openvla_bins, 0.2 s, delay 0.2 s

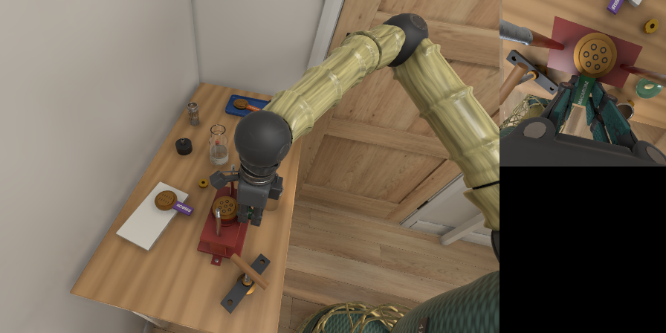R 4 102 558, -7 62 78, 22 -75 62, 24. Camera 628, 7 -62 -78

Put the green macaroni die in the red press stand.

128 131 133 128 127 129 0
